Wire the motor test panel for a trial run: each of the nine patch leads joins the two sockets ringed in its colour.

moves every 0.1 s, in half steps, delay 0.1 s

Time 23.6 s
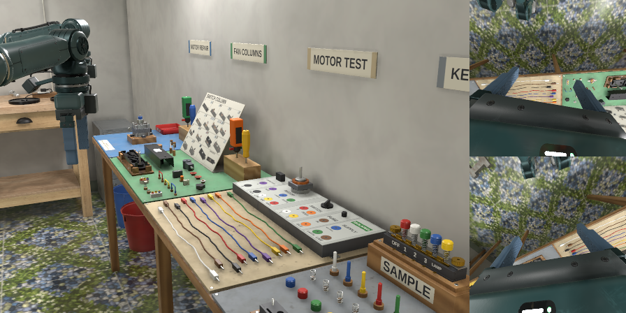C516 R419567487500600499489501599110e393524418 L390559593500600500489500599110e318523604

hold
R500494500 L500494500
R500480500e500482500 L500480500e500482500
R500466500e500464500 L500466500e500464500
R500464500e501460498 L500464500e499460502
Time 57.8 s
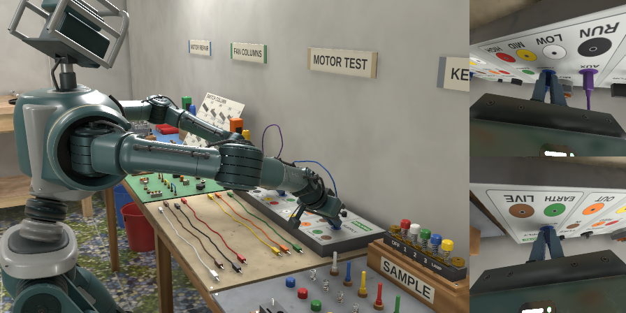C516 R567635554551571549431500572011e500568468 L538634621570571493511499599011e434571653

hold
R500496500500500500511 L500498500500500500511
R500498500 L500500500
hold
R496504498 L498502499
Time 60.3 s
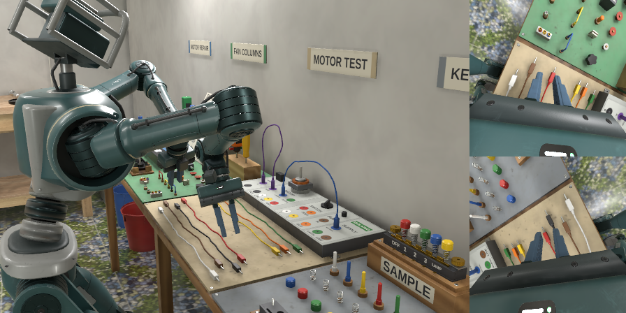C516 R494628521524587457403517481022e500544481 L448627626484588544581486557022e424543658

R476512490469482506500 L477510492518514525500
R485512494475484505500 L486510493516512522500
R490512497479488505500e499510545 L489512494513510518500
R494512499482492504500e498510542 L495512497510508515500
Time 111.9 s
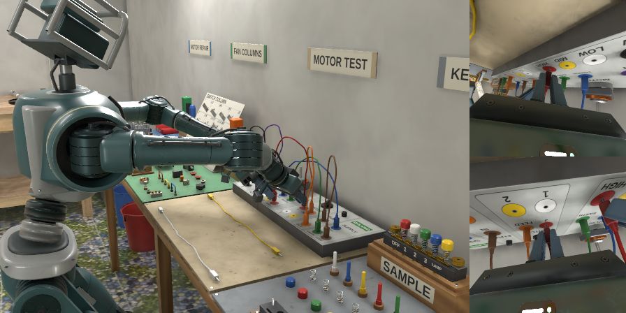C516 R550633591559570540444499583011e503569500 L529633604564570468544500590011e432573655

R500538500 L500536500
R502542501 L500540500
R500536500 L500536500
R500534500 L500534500
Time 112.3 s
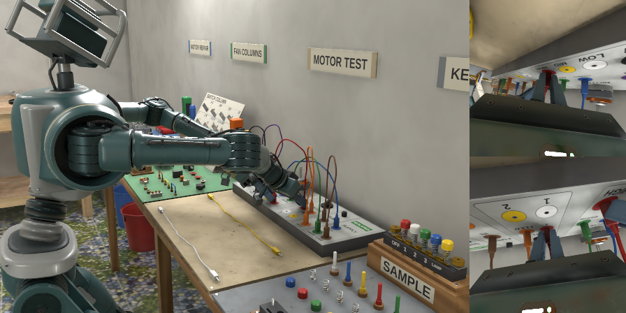C516 R550635591560569540444500583011e503570501 L529634604565569468544500590011e432574655

R500524500 L500524500
R500512500 L500512500
R500504500 L500504500
R500498500 L500498500
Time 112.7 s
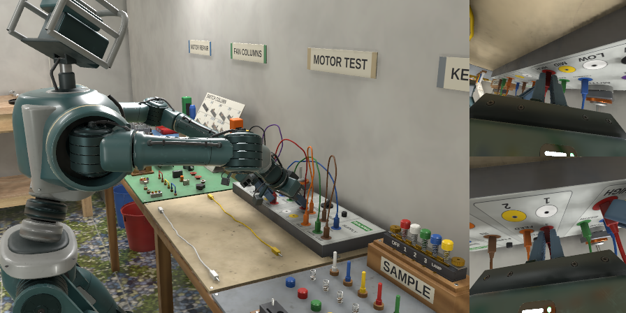C516 R550635591559570540444500583011e503570500 L529634604564570468544501590011e431574655

R500496500 L500496500
hold
hold
R500498500500500500511 L498496499502500501511
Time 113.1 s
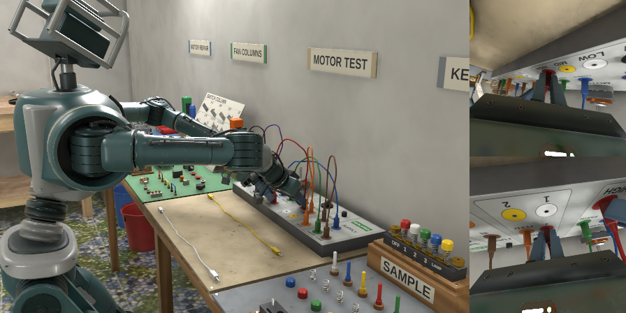C516 R550635591558571540444500583011e503569500 L530634604563571468544501590011e432573655

L498498499
R500502500
R498502499 L499502502
R485488490 L486488504
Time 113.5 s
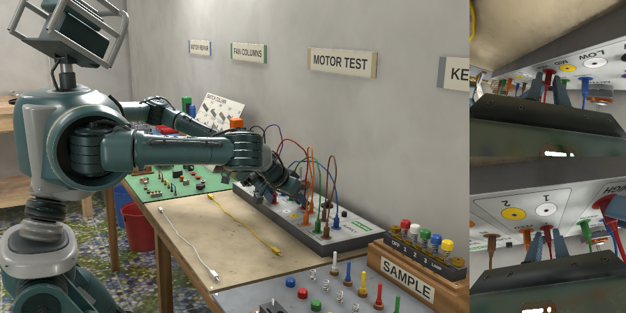C516 R550634591558571540444500583022e503569501 L529633604563571469544500590022e432573655

R470470480499498502500 L471472507e478478520
R451464465492494502500 L453464511504502505500e467464528
R439468449484490505500e502452454 L437468516512506511500e468460526
R442480440470480509500e499446463 L436482523523510521500
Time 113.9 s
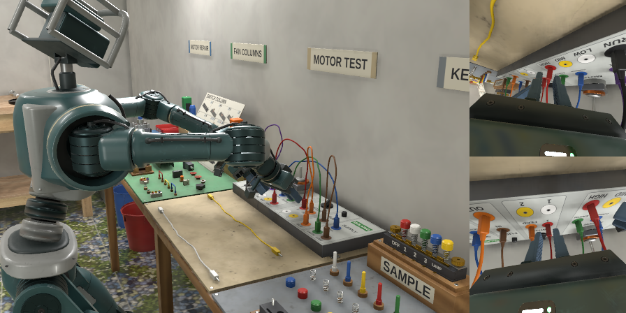C516 R542628585556573538442502581022e504565495 L521627606561573470545499589022e427568659

R451492435458472512500 L438494528530512529500
R456502429452470513500 L437500534532514533500
R457504423451468515500 L434500540532516533500
R462502419451468515500 L431500545534516534500
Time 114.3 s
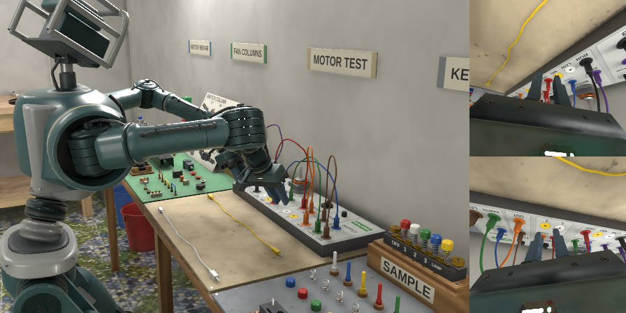C516 R531626571543587524426519564022e503554487 L507625612542589483555490583022e424559661

R467500417452468513500 L429502548534516534500
R474502421452470513500e493472487 L433502553534516534500
R484502424452470513500e494476499 L439500556534514534500
R496502430451468515500e496484507 L448500556532514533500e511472488
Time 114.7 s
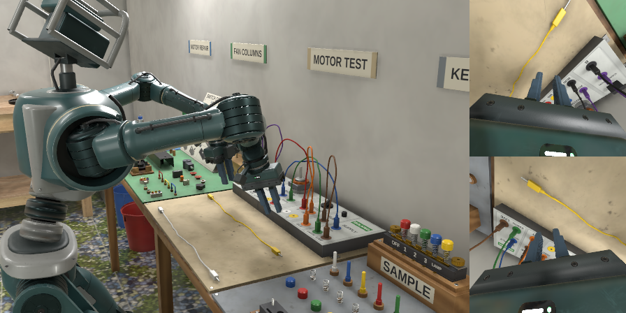C516 R524626553531595500411529536022e501548483 L492626623517598503567486573022e422553661

R506502438453468516500e500490518 L454502557534516534500
R508502446452470513500 L460502554534516534500
R506504454453470511500 L467504546532514533500
R504508463455470512500 L472508535533514531500
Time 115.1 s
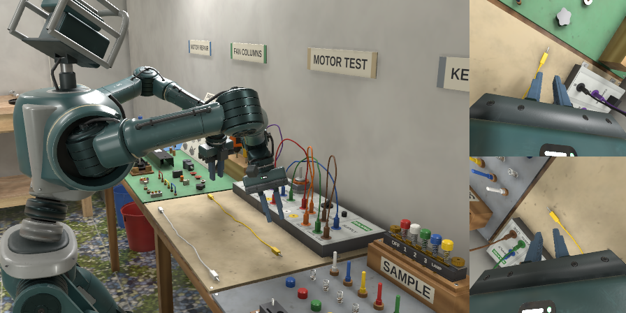C516 R525627538524592469403525499022e501545488 L482626636492595530580488559022e427548657

R502510471457472513500 L477510526531514530500
R500510482460474511500 L484510517528514528500
R498512490463476510500 L492510507525512525500
R496512495468478508500 L496510500523510521500
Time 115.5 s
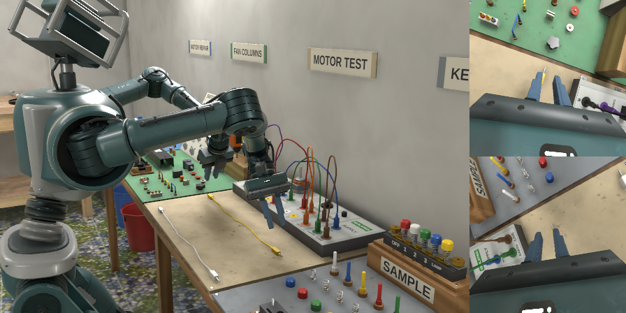C516 R525629534524583449404513476022e501547495 L478628640478584550587493549022e433548652

R496510498474482507500 L496512498520508517500
R498510499478486504500 L498512499515508515500
R500512500482488504500 L498512499511506513500
R500514500489492503500 L500514500508504506500
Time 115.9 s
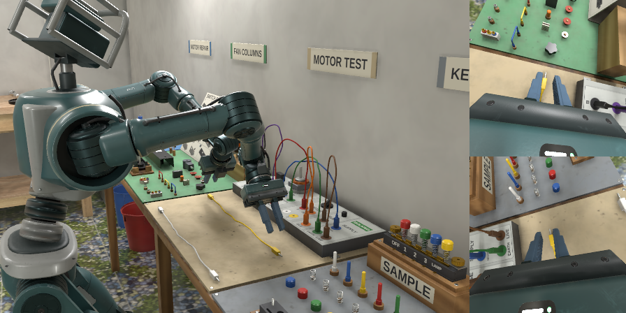C516 R525631534528573437408502462022e501550505 L477630640472573562590499543022e441551644

R500516500 L501514498505502503500e512506486
R500510500 L500510500
R500504500500500500500
hold
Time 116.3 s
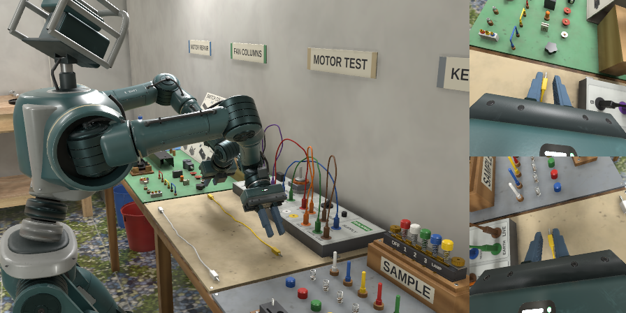C516 R525634534528571436409500459022e501552507 L477633640470570565591500542022e444553641

hold
R500516500 L500518500497500501500
R499534502498500499500e498516517 L501534498497498501500
R499538502 L501538498
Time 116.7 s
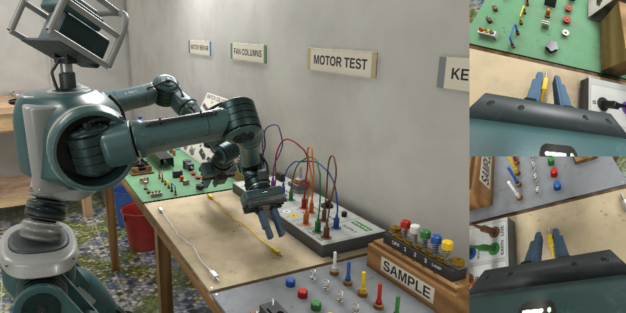C516 R525636534528571435409500459022e501553508 L477635640470571564591500542022e444554641

R499532502 L500534500
R500528500 L500528500
R500524500e503524495 L500524500
R500518500e504526493 L500516500
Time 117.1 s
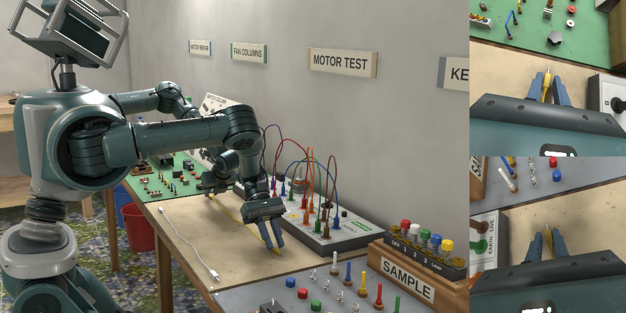C516 R525643534529570435409500459022e501558511 L477642640470571564590500543022e445559640

R501512498e503518490 L500512500
L500506500
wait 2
R500502500500500500478 L500504500500500500478
hold
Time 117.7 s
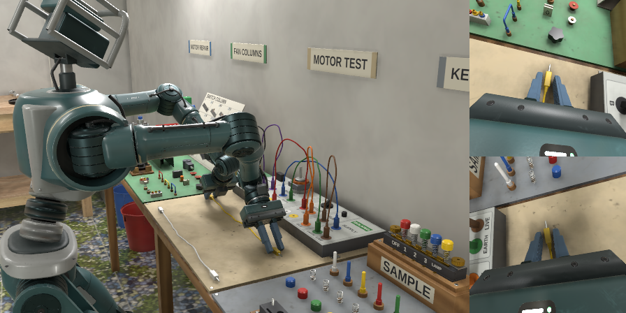C516 R524645534529570435409500459021e501562509 L477644640470571564590500543022e446561640

hold
hold
hold
hold
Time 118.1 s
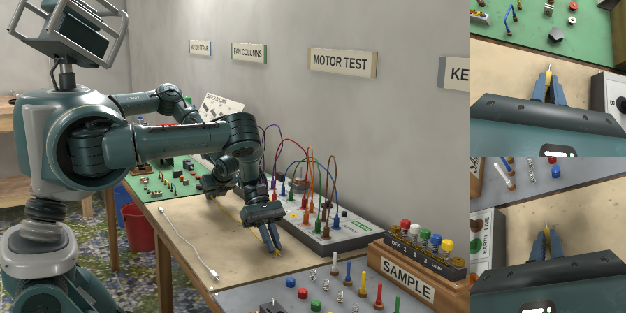C516 R524645534529570435409500459011e501562510 L477644640470570564590500543011e446561640

R502490501503500499500 L502490501498500499500
R502466501504500500500 L502468501496498498500
R501446503513506498500 L501446498492492489500e480456521
R500438504525516495500 L503438495485484476500e467446532
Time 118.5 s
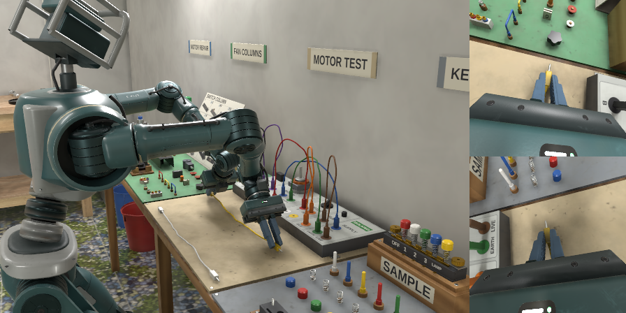C516 R525640534529572437408501460011e502559508 L478640640470572562590499544011e445559641

R501442507538524493500 L507440495481478467500
R502450508545526492500 L510448494478474461500
R505458512547526493500 L514458491476474460500
R505466516547528493500 L516468488476474460500
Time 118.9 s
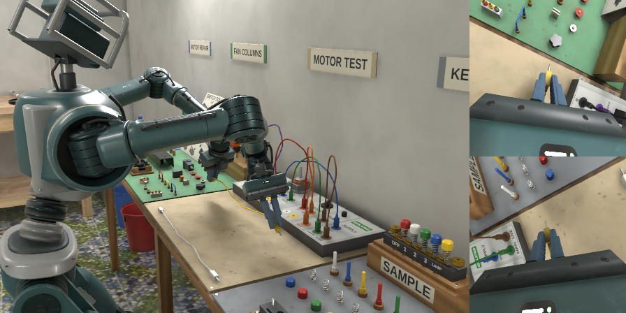C516 R525628536524587456404516479011e502550494 L479627638482587546579484560011e435548650

R503476520545528492500 L519478485476474460500
R504486522546526490500e493494444 L524484481476474460500
R505492525546526490500 L526490477476474460500
R506496528548526491500 L529496475476474460500
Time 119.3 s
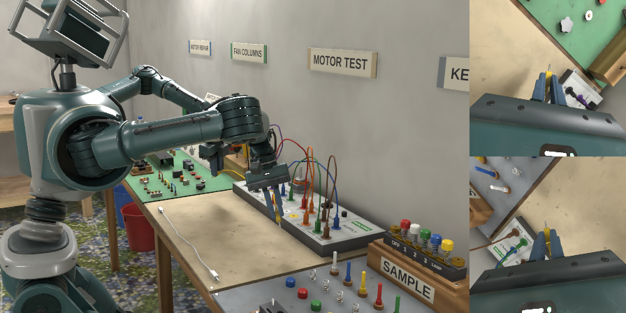C516 R526623540524596484404525507011e501548480 L484622635503596527558476578011e424547658

R507500533548526491500 L535500473476474460500e472510519
R513502539547528493500 L544500473476474460500e478512516
R518500543545528492500 L551500473476474460500e487518511
R518500551546526490500 L557502465474474459500e500522504
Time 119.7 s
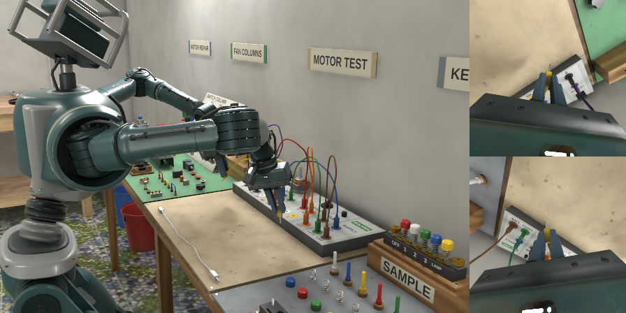C516 R529623550531594516411523540011e500552469 L494622628532594512530478593011e418550663

R518500555546526490500 L562500460477474458500
R516502559545526492500 L562500456478474461500
R514502555542524493500 L560500455477476463500
R510500550539522491500 L553502460479478466500
